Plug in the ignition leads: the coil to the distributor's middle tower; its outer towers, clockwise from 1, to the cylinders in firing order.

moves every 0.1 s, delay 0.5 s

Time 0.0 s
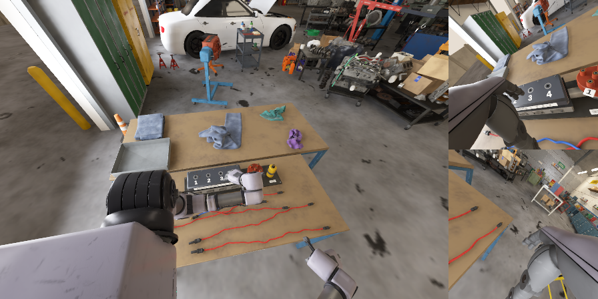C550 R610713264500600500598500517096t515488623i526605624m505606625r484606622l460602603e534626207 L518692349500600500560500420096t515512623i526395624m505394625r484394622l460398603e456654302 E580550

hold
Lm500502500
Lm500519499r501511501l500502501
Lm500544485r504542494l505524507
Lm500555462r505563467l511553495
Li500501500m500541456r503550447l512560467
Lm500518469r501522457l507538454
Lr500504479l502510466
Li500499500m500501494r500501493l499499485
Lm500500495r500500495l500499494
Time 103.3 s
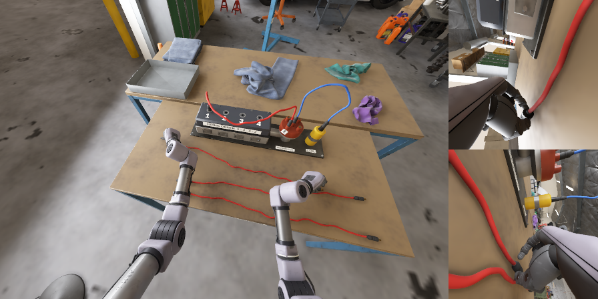C559 R605669299568571480543484589016t514524624i522567625m505543571r489540563l473538558e555654209 L424669363433571523483516403002t513465623i522441624m505455562r488458556l472460551e454639249 E500559

R500495500
R500489500t501500500
R500485500 Lt506482493r500499500
R500484500t499500500
R500484500
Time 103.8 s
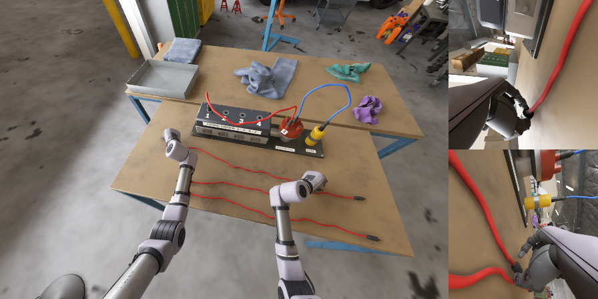C559 R605669299568571480543484589016t514525625i522568625m505543574r489540566l473538559e555654209 L424669363433571523483516403002t513465623i522441624m505455562r488458556l472459551e454639249 E500559

R500488500
R500494500
hold
hold
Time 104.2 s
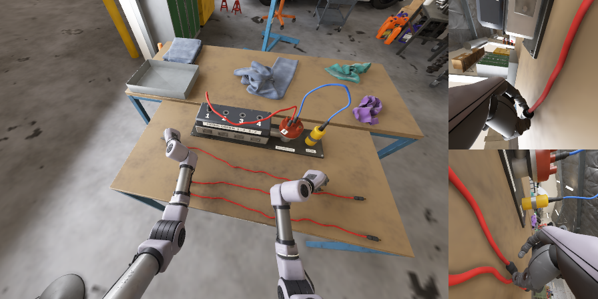C559 R605664299568571480543484589016t516525625i522568625m505543574r489540566l473538559e554654210 L424669363433571523483516403002t514465623i522441625m505455562r488457556l472459551e454639249 E500559

hold
hold
R501509500500498500500
R501517499500496500500
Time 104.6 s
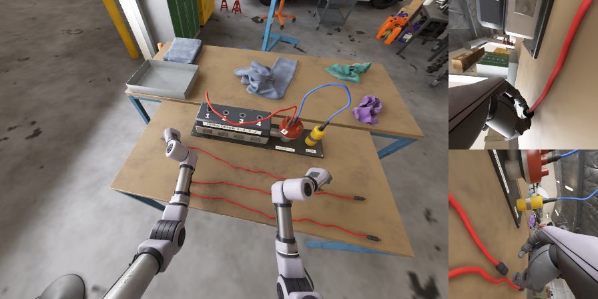C559 R605660299568571480543484589016t515525624i522568625m505543574r489540566l473538559e554654211 L424669363433571523483516403002t514465623i522441625m505455562r488457556l472459551e454639249 E500559

R501520498
R501518499500498500500
R500515501
R500510501
R500505500
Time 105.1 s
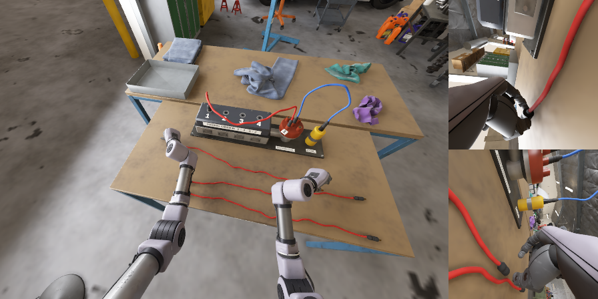C559 R605663299568571482540484590016t515525624i522568625m505543574r489540566l473538559e555654209 L424669363433571523483516403002t515465623i522441625m505455562r488457556l472459551e454639249 E500559

Rt502500500
Rt504500500
hold
Rt504502500
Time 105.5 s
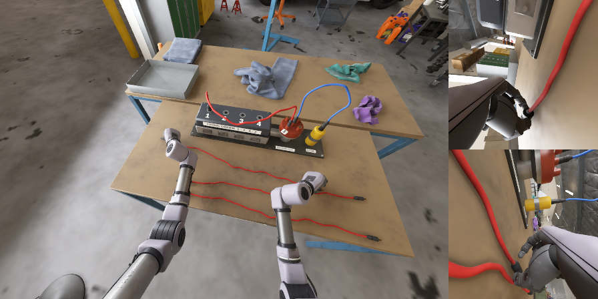C559 R605669299569570483539484591016t513525624i522568625m505543574r489540566l473538559e555654207 L424669363433571523483516403002t515465623i522441625m505455562r488457556l472459551e454639249 E500559

R501501499t503505500i500497500
R501499499
R501498499i500497500
R500498500t501503500i500497500
Rt500503500i500497500
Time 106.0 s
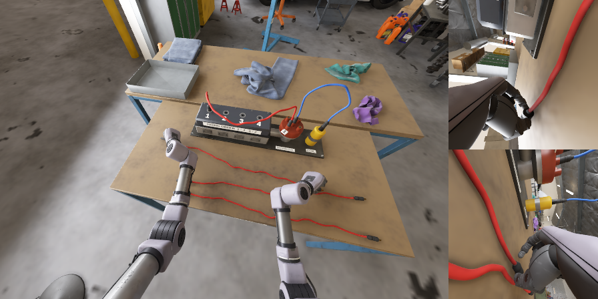C559 R605669299569571483539484591016t512525624i522568625m505543574r489540566l473538559e555654207 L424669363433571523483516403002t515465623i522441625m505455562r488457556l472459551e454639249 E500559

Rt500503500i500497500
Rt500503500i500497500
Rt500498500i500496500
Rt500498500
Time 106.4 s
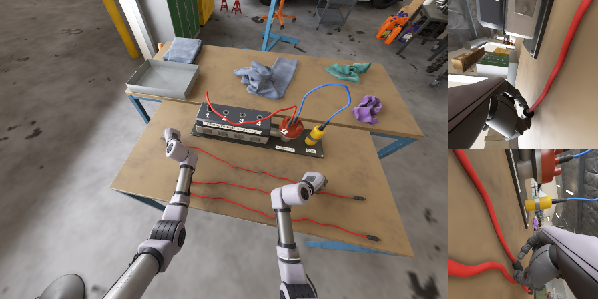C559 R606669298569571483539484591009t515530624i522565625m505543574r489540566l473538559e556654207 L424669363433571523483516403002t515465623i522441625m505455562r488457556l472459551e454639249 E500559

Ri500496500
Ri500496500
Ri500496500
Rt501508498i500494497m500500499r500500499
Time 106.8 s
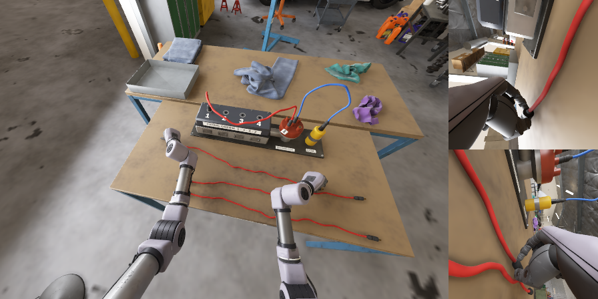C559 R605669299569571483539484591005t515532624i522561625m505543574r489540566l473538559e555654207 L424669363433571523483516403002t515465623i522441625m505455562r488457556l472459551e454639249 E500559

Rt502517495i499487494m500500497r500500497l500500498
Rt502524492i498481490
Rt503521493m500500497r500500497l500500497
Rt503512496i499486494m500500497r500500497
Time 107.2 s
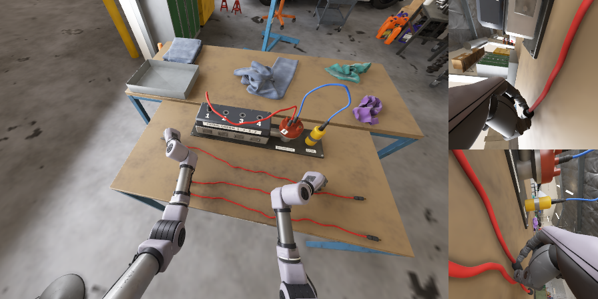C559 R605669299569571483539484591006t515529624i521557626m505543574r489540566l473538559e555654207 L424669363433571523483516403002t515465623i522441625m505455562r488457556l472459551e454639249 E500559

R499500500t504505499i499492497m500500497l500500498
Rm500500497r500500497l500500498
Rm500500497l500500498
Rm500500497r500501497l500501498
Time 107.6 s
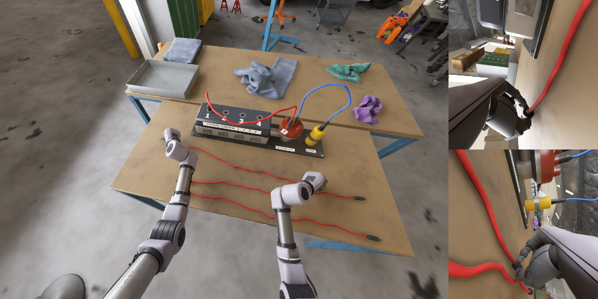C559 R605669299569571483539484591000t512535623i521556624m505543571r489540563l473538557e555654207 L424669363433571523483516403002t515465623i522441625m505455562r488457556l472459551e454639249 E500559

hold
R500501502t503508498m500500497r500501498l500501498 L500500500
R501500504
R502500507t504509498i499491497m500501498r500501499l500501498
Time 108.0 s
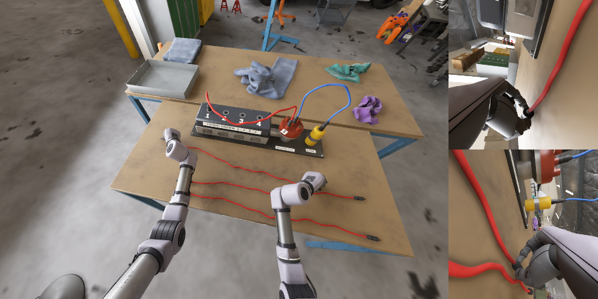C559 R605669299569571483539484591002t514533624i521556625m505543567r489540559l473538554e555654207 L424669363433571523483516403002t515465623i522441625m505455562r488457556l472459551e454639249 E500559

R502501509t505512496i499490496r500501499
R502501508t505515495i499489495r500501499l500501499
Ri499491496m500501500
Rt504510497i500494497m500500501l500500501
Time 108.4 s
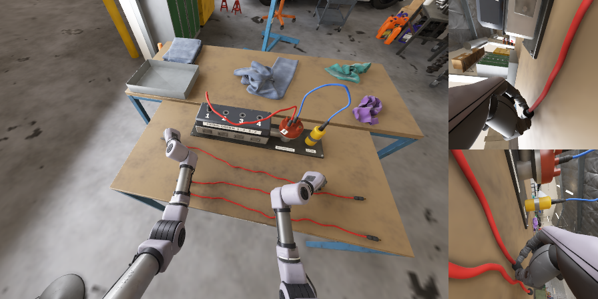C559 R605669299569571483539484591002t513533624i521555624m505544564r488541557l473539552e555654207 L424669363433571523483516403002t515465623i522441625m505455562r488457556l472459551e454639249 E500559

Rt504509498i499493497m500500502r500500501
Rt504503500i500498500r500499502l500499502
R500500499t503500501i500501501m500499503r500499503l500499502
Rm500499504r500499503l500499503
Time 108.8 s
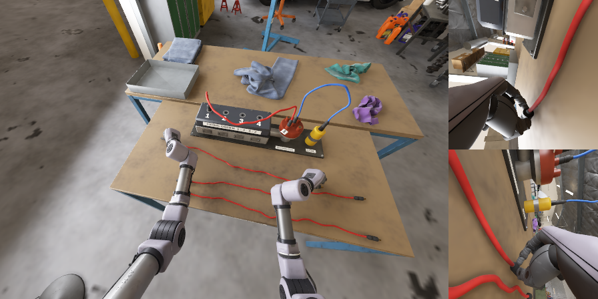C559 R606668302569571483539484591000t512537622i521551623m505545563r488543556l472540551e556654210 L424669363433571523483516403002t515465623i522441625m505455562r488457556l472459551e454639249 E500559

Rt503502500i500498499r500499503
hold
R500500500m500500501r500500502
Ri500498500m500500501r500500501l500500501
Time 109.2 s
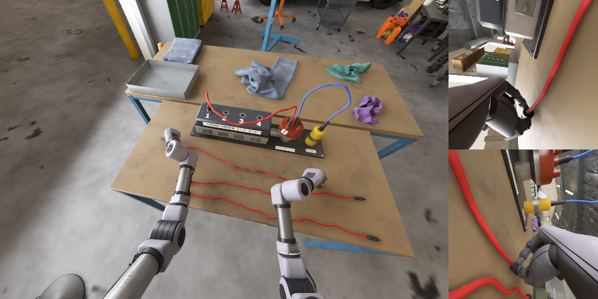C559 R606668302569571483539484591000t513539622i521551624m505544565r488542558l473539553e556654210 L424669363433571523483516403002t515465623i522441625m505455562r488457556l472459551e454639249 E500559

hold
hold
Ri500498499
R500500500t502503499
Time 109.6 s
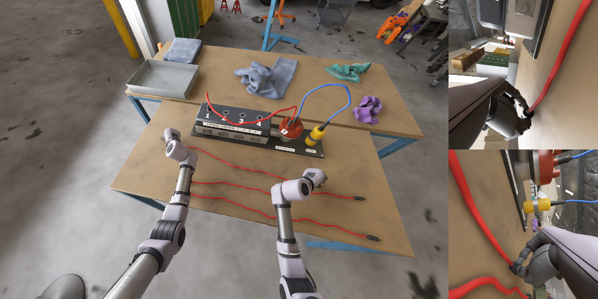C559 R606667302569571483539484591000t513539623i521551623m505544568r489541561l473539555e556654210 L424669363433571523483516403002t515465623i522441625m505455562r488457556l472459551e454639249 E500559

Ri500498499
Rt502503500 Lt504483494i498519491
hold
Rt501501500i500499500
Rt500500499i500499500
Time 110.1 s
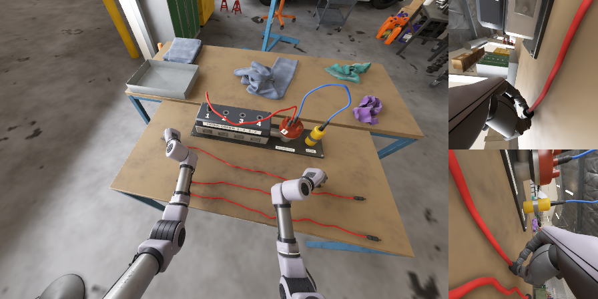C559 R606667302569571483539484591000t514539623i521550624m505544569r489541561l473539556e556654210 L424669363433571523483516403002t515465623i522441625m505455562r488457556l472459551e454639249 E500559

Ri500501500
Rt500499500
Rt500499500i500502500
Rt500498500i500502500
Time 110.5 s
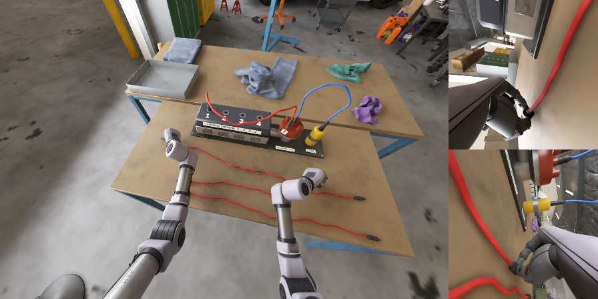C559 R606667302569571483539484591000t514539623i521550624m505544569r489541561l473539556e556654210 L424669363433571523483516403003t514466623i521441624m505455562r488457556l472459551e454639249 E500559

Rt501495500i501504500
Rt502491501i501509501m500500502r500500502l500499502
Rt502491501i501509501m500500504r500499503
Rt502493501i501507501m500500504r500499503l500499503
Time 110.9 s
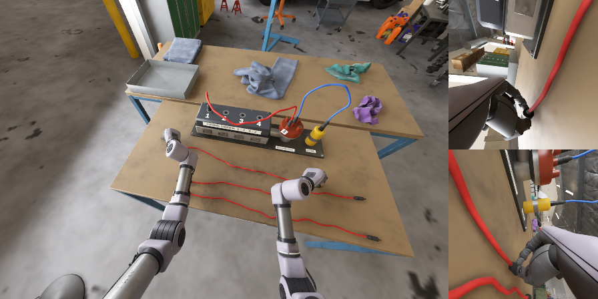C559 R606667302569571483539484591000t513538623i521551624m505544569r489541561l473539556e556654210 L424669363433571523483516403003t514466623i521441624m505455562r488457556l472459551e454639249 E500559

R500502500t501496501i500504501m500500503r500499503
R500505500t500500501r500500502
R500507499
R500507499i500501500
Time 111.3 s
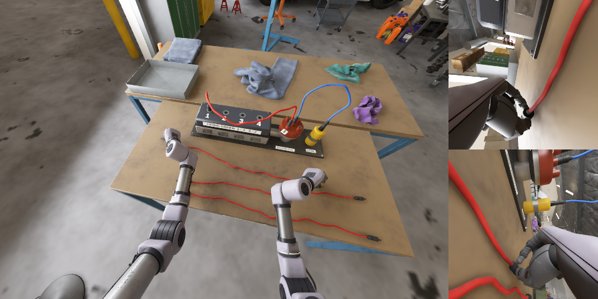C559 R606667302569571483539484591005t514531623i521558624m505543570r489541562l473538557e556654210 L424669363433571523483516403003t514466623i521441624m505455562r488457556l472459551e454639249 E500559

Rt502502500
Rt503504499
Rt504505499
hold
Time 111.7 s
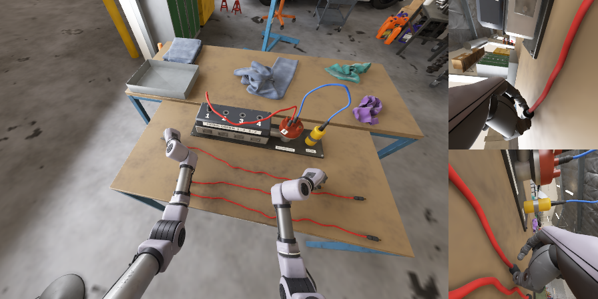C559 R606668302569571483539484591013t514526624i522563625m505543574r489540566l473537559e556654210 L424669363433571523483516403003t514466623i521441624m505455562r488457556l472459551e454639249 E500559

hold
R500500499
R499499498t501504500i500497500
R499499498
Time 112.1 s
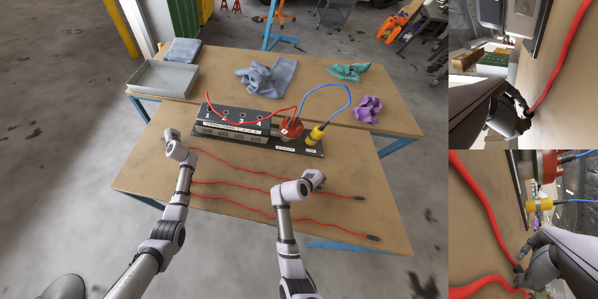C559 R606670302569571483539484591012t514527624i522564625m505543574r489540566l473537559e556654210 L424669363433571523483516403003t514466623i521441624m505455562r488457556l472459551e454639249 E500559

Rt500503500i500496500
Rt500503500i500496500
Rt500503500i500496500
Rt500499500i500499500
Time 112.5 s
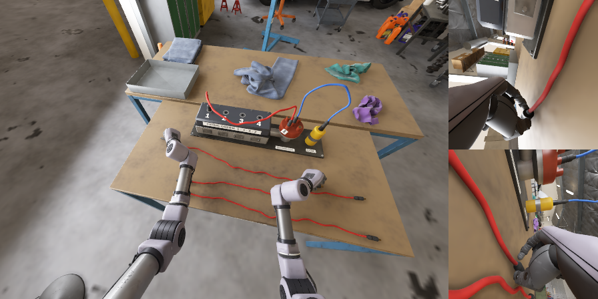C559 R606670302569571483539484591011t515528624i522564625m505543574r489540566l473537559e556654209 L424669363433571523483516403003t514466623i521441624m505455562r488457556l472459551e454639249 E500559

Rt500507498i499493497m500500499r500500499l500500499
Rt502516495i499485494m500500497r500500497l500500498
Rt502523492i498480491l500500497
Rt503521492m500500497r500500497
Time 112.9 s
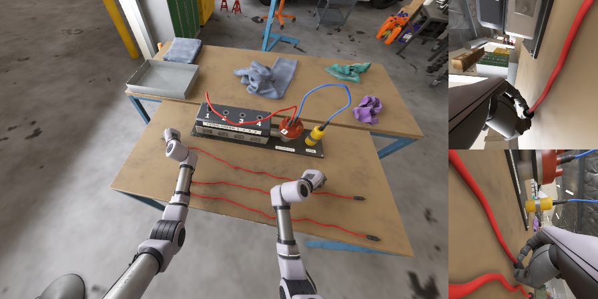C559 R606669301569571483539484591005t515532624i522560626m505543574r489540566l473537559e556654209 L424669363433571523483516403003t514466623i521441624m505455562r488457556l472459551e454639249 E500559

Rt504521492i499480491m500500497r500500497l500500498
Rm500500497l500500498
Rm500500497r500500497l500500498
R500499499m500500497l500500498 L500500498
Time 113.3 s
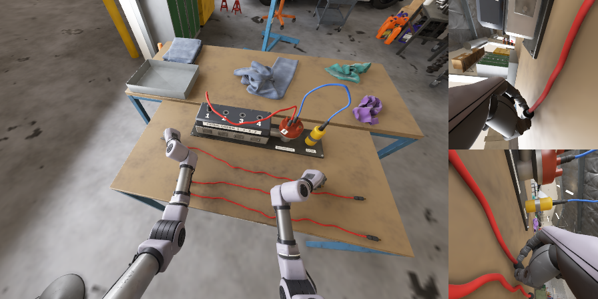C559 R606669301569571483539484591003t514533624i521558625m505543572r489540564l473538558e556654209 L424669363433571523483516403003t514466623i521441624m505455562r488457556l472459551e454639249 E500559

R499498494m500500497r500501497l500501498 L499496488500501500500
R497495488 L498493476499502500500
R495490481t506520493m500501497r500501498l500501498 L495489462498503500500
R494483479 L492485454498505500500
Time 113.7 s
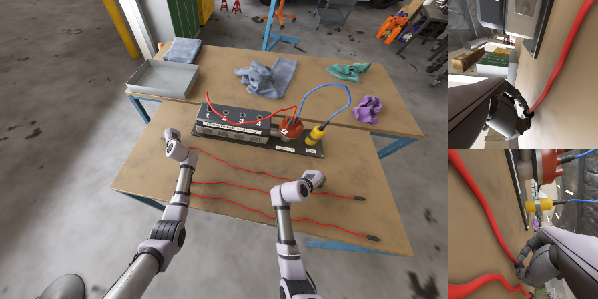C559 R606669301569571483539484591001t513535623i521558625m505544568r489540560l473538555e556654209 L424669363433571523483516403003t514466623i521441624m505455562r488457556l472459551e454639249 E500559

R495474479502501500500 L489480450498507500500
R496465480504502500500r500501499l500501499 L488477451497508501500
R497455483505503500500 L488471454496508501500
R499449488506503500500 L490466460496508500500
